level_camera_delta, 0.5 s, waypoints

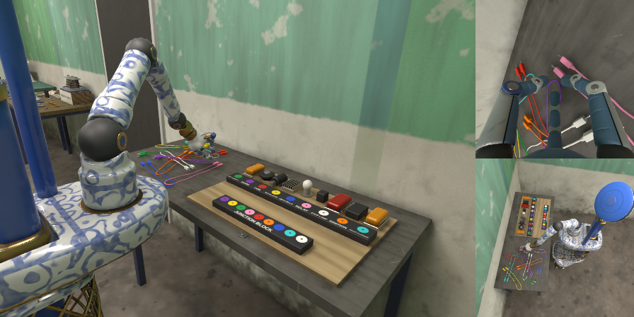R -125 497 1307, 47 76 46, -53 65 -54, 24, tips 0 -20 147, 17 10 146, -17 10 146. Base. Camera 558, 0 37 93, 100 -1 0

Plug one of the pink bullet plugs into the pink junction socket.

R503537507500501500499t500500499i500500500m500500500 B500500500
